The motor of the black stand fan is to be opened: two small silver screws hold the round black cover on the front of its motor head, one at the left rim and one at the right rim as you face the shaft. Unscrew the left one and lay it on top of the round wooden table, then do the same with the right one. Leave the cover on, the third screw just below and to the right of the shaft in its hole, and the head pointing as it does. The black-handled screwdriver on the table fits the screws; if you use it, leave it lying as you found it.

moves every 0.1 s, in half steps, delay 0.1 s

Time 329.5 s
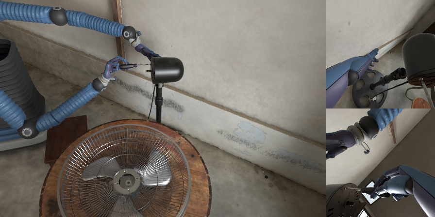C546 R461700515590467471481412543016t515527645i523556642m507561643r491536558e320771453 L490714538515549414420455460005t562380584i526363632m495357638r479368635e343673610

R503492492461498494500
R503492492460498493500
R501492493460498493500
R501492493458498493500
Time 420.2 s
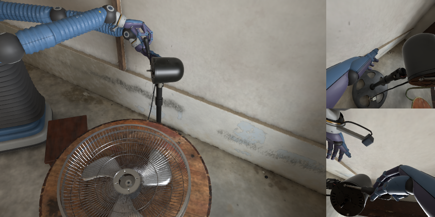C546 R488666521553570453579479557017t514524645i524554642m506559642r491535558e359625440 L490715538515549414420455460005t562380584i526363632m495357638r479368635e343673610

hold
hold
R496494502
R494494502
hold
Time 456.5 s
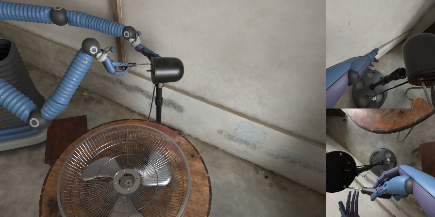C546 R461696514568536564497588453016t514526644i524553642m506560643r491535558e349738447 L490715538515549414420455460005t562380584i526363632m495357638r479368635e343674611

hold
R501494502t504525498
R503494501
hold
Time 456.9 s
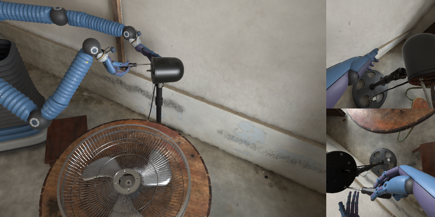C546 R462697514568536564497588453016t514525644i524554642m506560643r491535558e349738448 L490715538515549414420455460005t562380584i526363632m495357638r479368635e343674611

hold
hold
hold
hold
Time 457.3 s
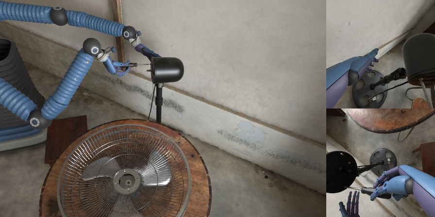C546 R462697514568536564497588453016t515525644i524554642m506560643r491535558e350738448 L490714538515549414420455460005t562380584i526363632m495357638r479368635e343674611

R499494503493500499500
R499492503477498497500
R500490504465498495500
R499492507462498492500
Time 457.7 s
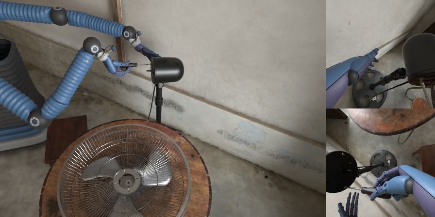C546 R462697514568540561498585447016t514525644i524554642m506560643r491535558e351736447 L490715538515549414420455460005t562380584i526363632m495357638r479368635e343674611

R499494507462498492500
R499492507460500493500
R499492509461500494500
R499492507463498494500
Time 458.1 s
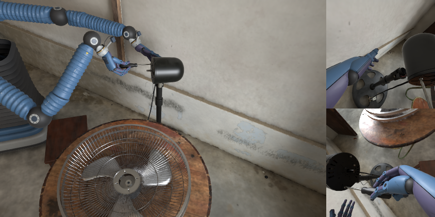C546 R462696514570552549503567425016t515525644i524554642m506560643r491535558e354728444 L490715538515549414420455460005t562380584i526363632m495357638r479368635e343674611

R499494507463498494500
R499496507460498493500
R499494507460498493500
R499494507460498493500
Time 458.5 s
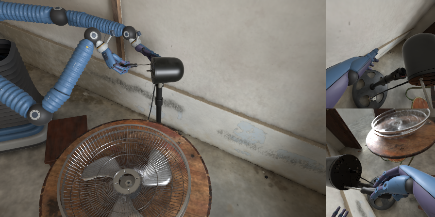C546 R462696514572561534506543410016t514525644i524553642m506560643r491535558e356722443 L490715538515549414420455460005t562380584i526363632m495357638r479368635e343674610

R499494509463500494500
R499496509463500494500
R499498509462498492500
R499498507460498493500
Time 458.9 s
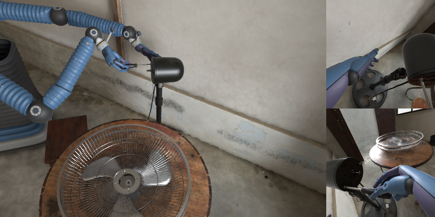C546 R462696515575564517509516402016t514525644i524553642m506560643r491535558e359716442 L490714538515549414420455460005t562380584i526363632m495357638r479368635e343674610

R499496507461498494500
R499496509463500494500
R499498509462500492500
R499500509462498492500
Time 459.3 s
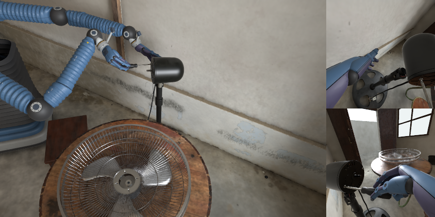C546 R462696515577563500510488401016t514525644i524553642m506560643r491535558e360712442 L490714538515549414420455460005t562380584i526363632m495357638r479368635e343674610

R500502506462498492500
R500500506463498494500
R500498506461498494500
R499500507460498493500
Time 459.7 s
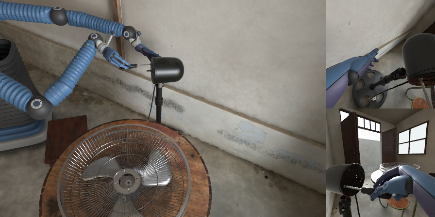C546 R462697515581557484510461409016t514525644i524553642m506560643r491535558e361708441 L489714538515549414420455460005t562380584i526363632m495357638r479368635e343674610

R499502507462498492500
R500502506463498494500
R500498506463498494500
R500502506462498492500
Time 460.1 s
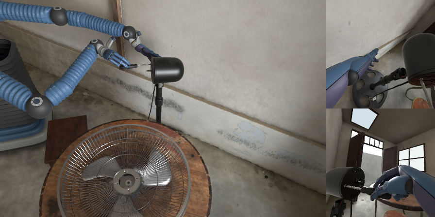C546 R462697515583547470509436423016t514525644i524553642m506560643r491535558e362705440 L490715538515549414420455460005t562380584i526363632m495357638r479368635e343674610

R500504504460498493500
R502504504460498493500
R502502504462498492500
R500504504462498492500
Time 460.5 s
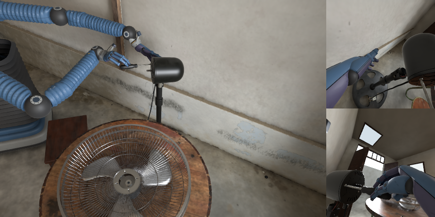C546 R462697515586533460506417444016t515525644i524554642m506560643r491535558e362703439 L490715538515549414420455460005t562380584i526363632m495357638r479368635e343674610

R500504504460500493500
R502504504460500493500
R501500502461498494500
R501500502461498494500
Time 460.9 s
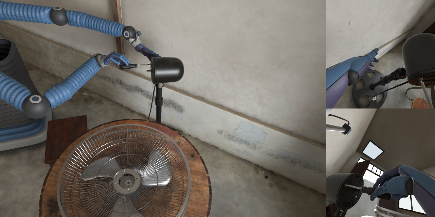C546 R462698516587516454501405470016t515525644i524554642m506560643r491535558e361701437 L490714538515549414420455460005t562380584i526363632m495357638r479368635e343674610

R501500502461498494500
R501506502462498492500
R502504499462498492500
R502502499461498494500
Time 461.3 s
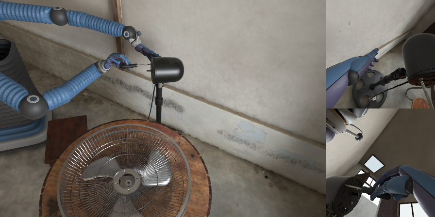C546 R462698516588499453497400497016t515525644i524554642m506560643r491535558e360699433 L490714538515549414420455460005t562380584i526363632m495357638r479368635e343674610

R502500499461498494500
R500500500461498494500
R502502499461498494500
R503504497462496492500
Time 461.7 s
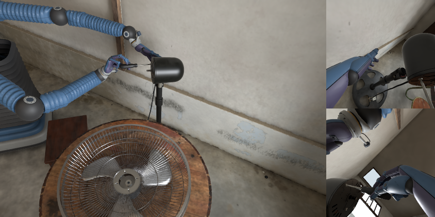C546 R462698516588482457493403525016t515525644i524554642m506560642r491535558e358696428 L490714538515549414420455460005t562380584i526363632m495357638r479368635e343674611

R502504495462496492500
R501500497461498494500
R502498499461498494500t501526498
R501498497461498494500
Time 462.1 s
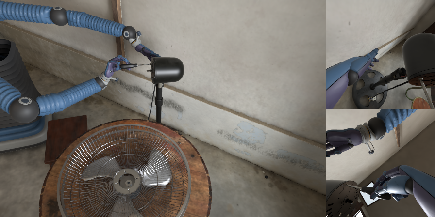C546 R462699515588466465487415551016t516525644i524554642m506559642r491535558e355693423 L490715538515549414420455460005t562380584i526363632m495357638r479368635e343674611

R502498495461498494500
R503498497461498494500
R501500497461498494500
R501500497462498492500
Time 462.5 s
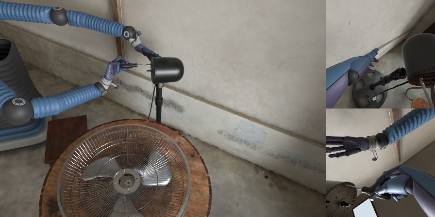C546 R462699515586455478483433572016t516525644i524554642m506559642r491535558e352689417 L490714538515549414420455460005t562380584i526363632m495357638r479368635e343674611

R502498495470498495500
R501496497484498498500
hold
Rt500526498i498490496
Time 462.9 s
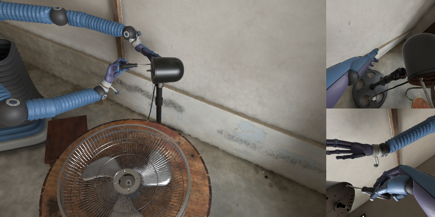C546 R462699515585448489480449584016t516525644i524554642m506559642r491535558e350686414 L490714538515549414420455460005t562380584i526363632m495357638r479368635e343674611

R501494502
R501496502497500499500
R502502499491500493500
R501510497483500485500
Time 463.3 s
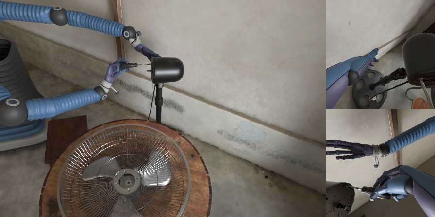C546 R462700515584447489480450584016t515525644i524553642m506559642r491535558e350686413 L490714538515549414420455460005t562380584i526363632m495357638r479368635e343674611

R503512497478500483500
R503512497478500483500
R501512497478502483500 L492494501
R501514497478502483500
